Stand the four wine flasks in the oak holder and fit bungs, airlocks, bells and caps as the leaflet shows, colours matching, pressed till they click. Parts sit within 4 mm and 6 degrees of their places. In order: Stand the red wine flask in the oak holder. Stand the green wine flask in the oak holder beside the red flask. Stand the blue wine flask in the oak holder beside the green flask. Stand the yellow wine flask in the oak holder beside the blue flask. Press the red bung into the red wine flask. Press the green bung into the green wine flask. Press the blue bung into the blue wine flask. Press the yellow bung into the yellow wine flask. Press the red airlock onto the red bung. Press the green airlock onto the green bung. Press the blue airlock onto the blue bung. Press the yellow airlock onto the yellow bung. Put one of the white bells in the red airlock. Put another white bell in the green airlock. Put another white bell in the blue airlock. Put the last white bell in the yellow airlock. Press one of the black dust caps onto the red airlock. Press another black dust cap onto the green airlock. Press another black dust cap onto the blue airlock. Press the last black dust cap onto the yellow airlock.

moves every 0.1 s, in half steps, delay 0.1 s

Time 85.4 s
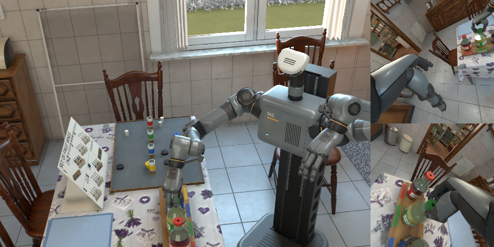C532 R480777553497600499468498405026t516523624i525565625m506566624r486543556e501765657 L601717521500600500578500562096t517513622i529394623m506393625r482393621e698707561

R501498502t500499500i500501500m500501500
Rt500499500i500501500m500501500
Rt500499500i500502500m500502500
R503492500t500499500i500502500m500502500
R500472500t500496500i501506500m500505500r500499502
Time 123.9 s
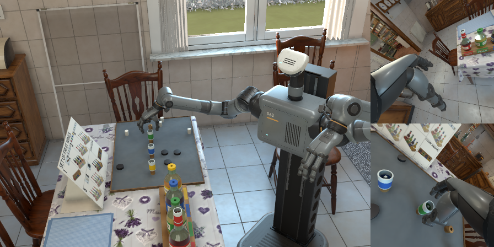C532 R440807730500600500401500487053t517512623i527582625m506582625r487540566e550784736 L600717521500600500578500562096t517513622i529394623m506393625r482393621e698707561

R502522499500500500500t500510500i499489500m500488500
R500512500t500509500i499488500m500488500
R500506500t500509500i499487500m500488500
Rt500509500i499493500m500495500
Rt500499500i500498500m500499500
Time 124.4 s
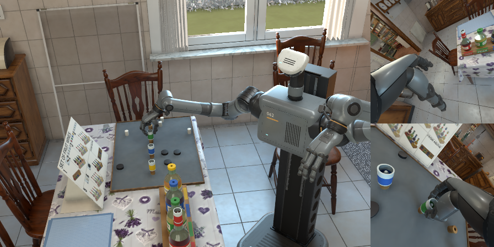C532 R440810730500600500401500487026t516524624i525567626m506566625r487540566e550785735 L600717521500600500578500562096t517513622i529394623m506393625r482393621e698707561

Rt502512496i499493497m500494497r500500499
Rt503525491i499486495m500488494r500500497
Rt504534487i499482494m500484493
R501496502r500500497
R501478502t504534487i498481493m500484493r500500497
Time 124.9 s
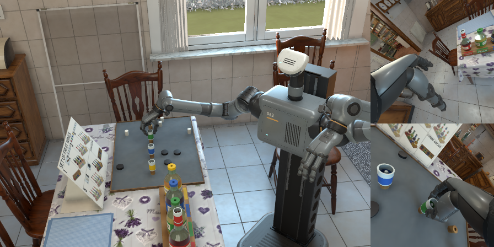C532 R440810730500600500401500487023t516526623i525566625m506565624r487540563e551785735 L600717521500600500578500562096t517513622i529394623m506393625r482393621e698707561

R499460498t504530489i499482494m500485494r500500497
R498454487500498500500t503523493i499485496m500489496r500500497
R494458472500496500500t504522493i499486496r500500497
R488458444500492500500t504522494i499487496m500490496
R481456414500486500500t503521494r500501498
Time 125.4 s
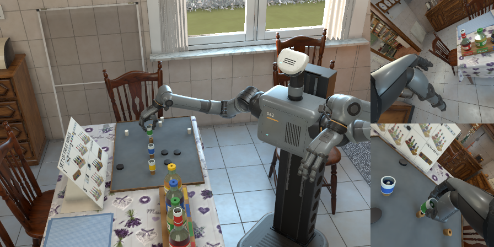C532 R439799723500600500401500484024t517525623i525566625m506565624r487540558e546782736 L600717521500600500578500562096t517513622i529394623m506393625r482393621e698707561

R476454395500482500500t502520494
R476450388500482500500i499488496r500501499
R478448384500480500500m500491497r500501499
R479448386500478500500
R485448384497476500500t503523493i499487496m500490496r500501499e440468477
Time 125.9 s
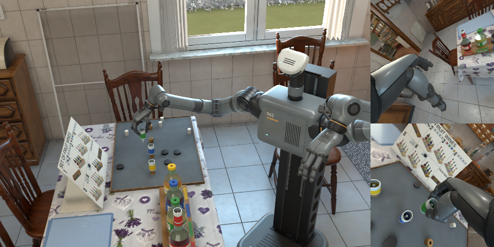C532 R432786693500600501406500466024t516525623i525566625m506565624r487542557e531777731 L600717521500600500578500562096t517513622i529394623m506393625r482393621e698707561

R491450382497476500500m500489496
R499452383498474501500t504526492i499485495m500488495r500501500
R505452381498474501500t504529490i499483494m500486494
R514458382498474501500t504530489
R520460380498474501500
